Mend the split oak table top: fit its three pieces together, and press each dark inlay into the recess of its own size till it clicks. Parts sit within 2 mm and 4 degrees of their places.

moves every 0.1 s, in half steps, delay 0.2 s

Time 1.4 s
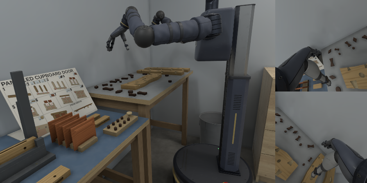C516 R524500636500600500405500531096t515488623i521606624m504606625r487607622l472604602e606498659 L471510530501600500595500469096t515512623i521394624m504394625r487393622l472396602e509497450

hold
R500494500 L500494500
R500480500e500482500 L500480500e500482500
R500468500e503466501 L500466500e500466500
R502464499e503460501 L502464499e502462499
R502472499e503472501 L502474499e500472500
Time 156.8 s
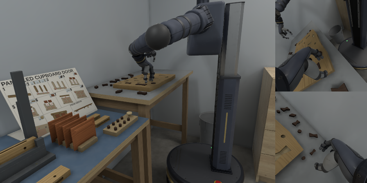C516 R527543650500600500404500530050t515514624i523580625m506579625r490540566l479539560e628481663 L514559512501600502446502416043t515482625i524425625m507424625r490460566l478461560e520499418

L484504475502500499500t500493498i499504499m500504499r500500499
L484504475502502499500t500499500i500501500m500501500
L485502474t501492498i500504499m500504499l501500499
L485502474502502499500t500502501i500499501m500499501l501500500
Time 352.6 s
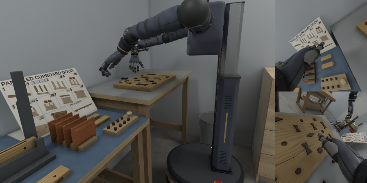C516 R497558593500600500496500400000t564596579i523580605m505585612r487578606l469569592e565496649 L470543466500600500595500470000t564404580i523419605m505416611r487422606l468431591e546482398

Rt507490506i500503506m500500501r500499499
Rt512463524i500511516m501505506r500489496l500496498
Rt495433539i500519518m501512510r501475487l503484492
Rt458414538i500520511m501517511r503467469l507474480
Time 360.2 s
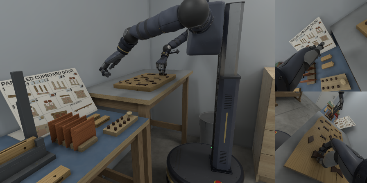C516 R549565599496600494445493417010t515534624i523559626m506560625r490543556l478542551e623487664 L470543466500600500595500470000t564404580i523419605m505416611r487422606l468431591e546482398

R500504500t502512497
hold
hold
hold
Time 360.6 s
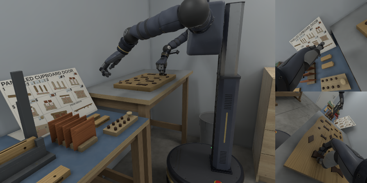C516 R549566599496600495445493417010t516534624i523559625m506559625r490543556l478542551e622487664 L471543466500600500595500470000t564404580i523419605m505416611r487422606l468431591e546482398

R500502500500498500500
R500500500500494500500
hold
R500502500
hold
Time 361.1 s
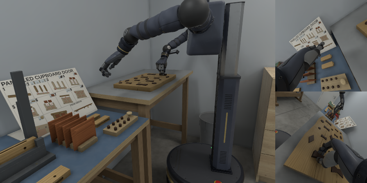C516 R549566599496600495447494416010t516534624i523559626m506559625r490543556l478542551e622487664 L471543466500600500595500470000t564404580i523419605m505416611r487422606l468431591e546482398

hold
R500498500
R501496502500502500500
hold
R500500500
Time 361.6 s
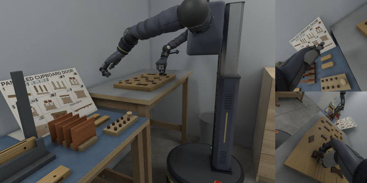C516 R549565599496600495447494415010t516534624i523559626m506559625r490543556l478542551e622487664 L470543466500600500595500470000t564404580i523419605m505416611r487422606l468431591e546482398

hold
hold
hold
R500500500500496500500t500512496i499493497
R502500499500494500500
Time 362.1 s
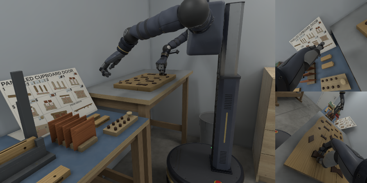C516 R549565599496600495447494416010t516534624i523559626m506559625r490543556l478542551e622487664 L470543466500600500595500470000t564404580i523419605m505416611r487422606l468431591e546482398

R500500500500496500500
R499502498
hold
hold
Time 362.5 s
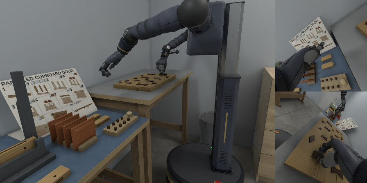C516 R549565599496600495449494414010t515534624i523559625m506559625r490543556l478542551e622487664 L471543466500600500595500470000t564404580i523419605m505416611r487422606l468431591e546482398

hold
R501500502
R501498502500502500500
R500500500
hold
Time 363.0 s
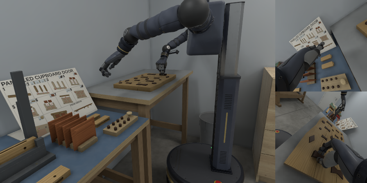C516 R549566599497600495449494414010t515534624i523559625m506559625r490543556l478542551e622487664 L470543466500600500595500470000t564404580i523419605m505416611r487422606l468431591e546482398

R500502500
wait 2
R500500500t501506498i500497499m500497499
R500498500t500499500i500499500m500499500
Rt500498500i500501500m500501500
R500494500t500498500i500503500m500503500
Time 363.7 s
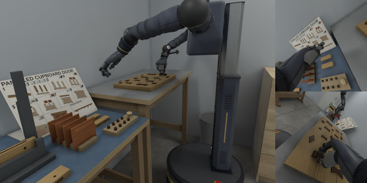C516 R549566599497600495448494415011t515534624i524559625m506560625r490543556l478542551e622487664 L471543466500600500595500470000t564404580i523419605m505416611r487422606l468431591e546482398

R499482498498500501500t500497500i500504500m500505500
R498472497t500496500i500506500m500505500r500499502l500499501
R498480497498500501500m500504500r501497503l501497503
R499492498r500498506l501498505
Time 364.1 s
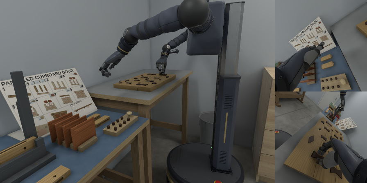C516 R549564599496600494448493415017t515530624i524562625m507563625r490543556l478542551e622487664 L470543466500600500595500470000t564404580i523419605m505416611r487422606l468431591e546482398

Rt500499500r500499504l500499503
Ri500501500m500501500r500500503l500500502
R499500498r500500502l500500502
R490502488498500501500r500500502
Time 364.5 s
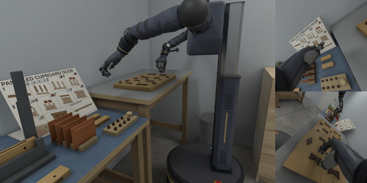C516 R549561599496600493448492415024t515527624i524566625m507566625r490540561l478539555e623486664 L471543466500600500595500470000t564404580i523419605m505416611r487422606l468431591e546482398

R480504477495500503500r500500502l501500502
R485514484r500500502
R494526494r500500502l500500502
R500530500l500500502
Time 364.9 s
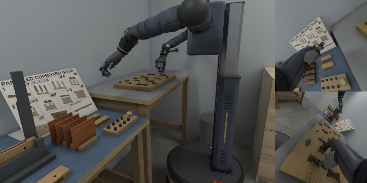C516 R547561596495600492449490415025t515527624i524567625m507567625r490540564l478539557e620487664 L471543466500600500595500470000t564404580i523419605m505416611r487422606l468431591e546482398

R504528502r500500501
hold
R500526500t501498501
Rt501496502
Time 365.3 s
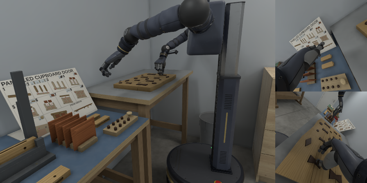C516 R546564596494599492448490415024t515528623i524567625m507567625r490540566l478539560e618489664 L471543466500600500595500470000t564404580i523419605m505416611r487422606l468431591e546482398

Rt501496502
R502522499t500489502i500506500m500506500
R506502501t500483502i500509500m500509500
R512482507497500499500t501481502
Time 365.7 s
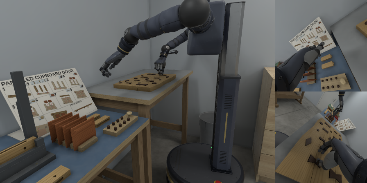C516 R546565596494600493448491415023t515529623i524567625m507567625r490540566l479539560e618489664 L471543466500600500595500470000t564404580i523419605m505416611r487422606l468431591e546482398

R538474532t501482501
R567480559500502500500t500498500
R583490568503502498500t499505499
R581498569e596458471
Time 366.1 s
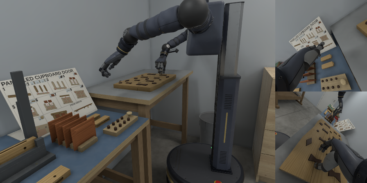C516 R549562599495600492448491415049t516511625i524576625m507576625r490540566l479539560e624486664 L470544466500600500595500470000t564404580i523419605m505416611r487422606l468431591e546482398

R579504570503500498500t500504499e590466462
R573508567503502498500t500502500
R552518547
R528524525
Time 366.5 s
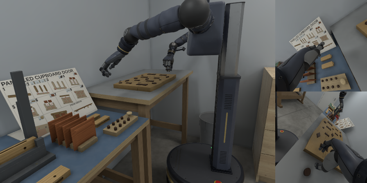C516 R568561614496600494447493416045t515516624i524576625m507576625r490540566l479539560e646476657 L471543466500600500595500470000t564404580i523419605m505416611r487422606l468431591e546483398

R511516510501498497500
R502506503
R500502500502500499500
hold
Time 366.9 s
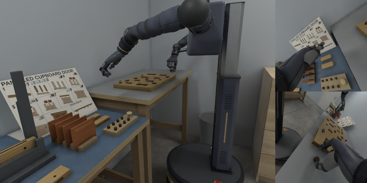C516 R575564621497600495446494416044t515517624i524576625m507576625r490540566l479539560e652474654 L471543466500600500595500470000t564404580i523419605m505416611r487422606l468431591e546483398

hold
R493500507
R489500512
R491498508
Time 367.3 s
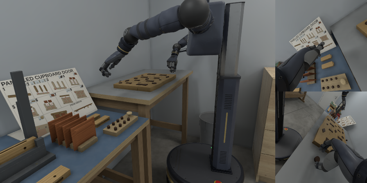C516 R576565621497600496446495416044t515517624i524576625m507576625r490540566l479539560e652474654 L471543466500600500595500470000t564404580i523419605m505416611r487422606l468431591e546483398

hold
R500500500
hold
R500504500t500504500i500496500m500496500
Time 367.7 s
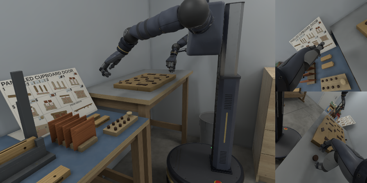C516 R574564623497600496447495416044t515517624i524576625m507576625r490540566l479539560e651475654 L470543466500600500595500470000t564404580i523419605m505416611r487422606l468431591e546483398

R501518502t500505500m500495500
R501532502i500496500m500495500
R500534500t500504500i500496500m500496500
R500528500i500499500m500499500l500500499
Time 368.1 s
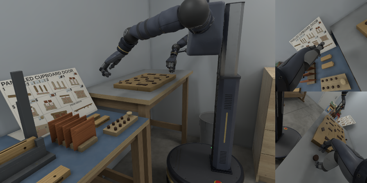C516 R574566623497600496446495416038t515520624i524573625m507573625r490540566l479539560e650475655 L471543466500600500595500470000t564404580i523419605m505416611r487422606l468431591e546483398

R500516500t500507499i500497500m500497499r500500498l500500498
Rt500501500i500499500m500499500r499500500l501500500
Rt500505499i500497499m500497499r500500499l501500500
Rt500498500i500501500m500501500r500500501l500500501
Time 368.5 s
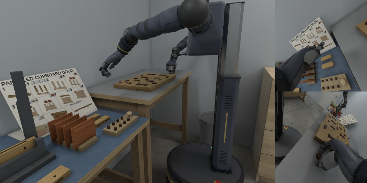C516 R574572623497600495446495416030t515525624i524570625m507569625r490540565l478539559e647477657 L470543466500600500595500470000t564404580i523419605m505416611r487422606l468431591e546483398

Ri500501501m500501501
Rt500497501i500501501
Rt500502500i500497500m500497500
Rt500504501i500494500m500495500
Rt500505500i500494500m500495500
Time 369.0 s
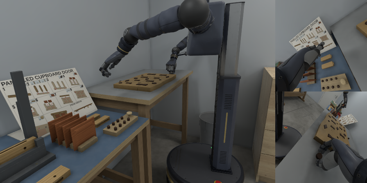C516 R574572623497600496446495416029t515525624i524570626m507569625r490540566l478539559e647477657 L471543466500600500595500470000t564404580i523419605m505416611r487422606l468431591e546483398

Rt500504500i500495500m500495500
Rt500502499i500498499m500499499
Rt500507498i499497499m500498499r500500499l501500499
Rt501512496i499495498m499496498r500500497l501500497
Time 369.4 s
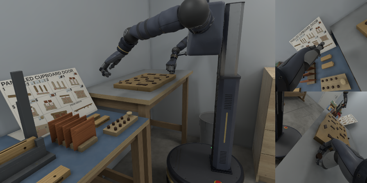C516 R574572623497600496446495416020t515528625i524564626m507564626r490540566l478539560e647477657 L471543466500600500595500470000t564404580i523419605m505416611r487422606l468431591e546483398

Rt501513496m499495498
Rt501512497i499494498m500494498r500500497l501500497
Rr500500497l501501497
Rt501510498
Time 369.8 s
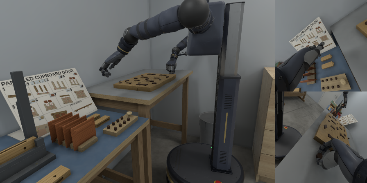C516 R574572623497600496446495416018t515531624i524563625m506564625r490540563l479539557e647477657 L471543466500600500595500470000t564404580i523419605m505416611r487422606l468431591e546483398

Rr500500497l500500498
Rt501511497l500500498
R500496500r500501497l500500498
R502478499
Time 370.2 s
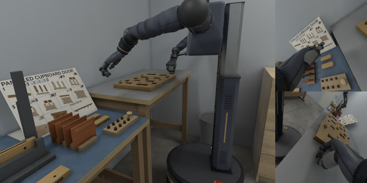C516 R574572623497600496446495416018t515530624i524563625m506564625r490540560l479540554e647477657 L471543466500600500595500470000t564404580i523419605m505416611r487422606l468431591e546483398

R497458495
R477448477r500501499l500501499
R458450454
R438468435
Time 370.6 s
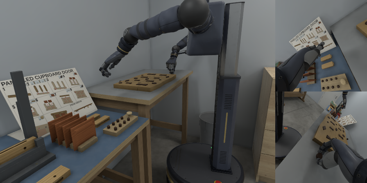C516 R574567623497600496446495416018t515530624i524563625m506564625r490541557l479540552e649475655 L470543466500600500595500470000t564404580i523419605m505416611r487422606l468431591e546483398

R430488426r499501499l500501499
R427496421
R427498421
R427500421e389542520
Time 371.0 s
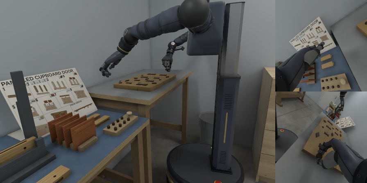C516 R562560610497600496447495416018t515530624i524563625m506564625r490542557l478541551e639479660 L471543466500600500595500470000t564404580i523419605m505416611r487422606l468431591e546483398

R428500423
R426498424
R428500423
R428500423
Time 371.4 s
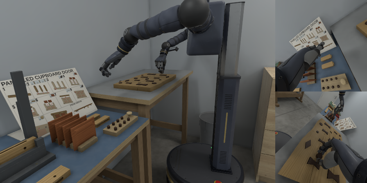C516 R545560593497600496447495415018t515530624i524563625m506564625r490542556l478542551e615488664 L471543466500600500595500470000t564404580i523419605m505416611r487422606l468431591e546482398

R428500423
R428498423
R428498423
R428500423e399518449
